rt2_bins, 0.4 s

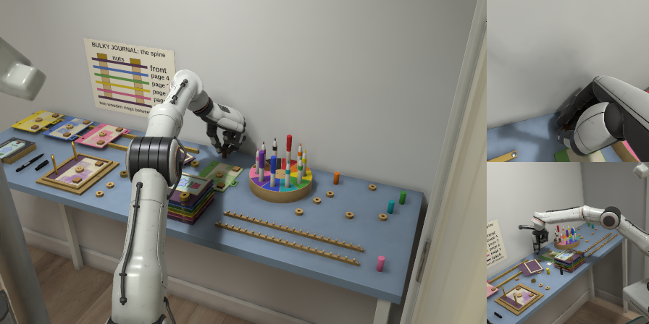R 682 510 43, 5 16 -99, 94 -33 0, 5, tips 21 51 177, 34 75 178, 9 79 178, -14 57 86, -30 57 78. Base. Camera -168 -559 811, 56 65 -52, 75 -66 0

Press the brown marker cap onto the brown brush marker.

0 131 93 163 124 128 127 255 128 129 127 128 128 128 128 127 127 128 129 124 127 129 125 128 128 128
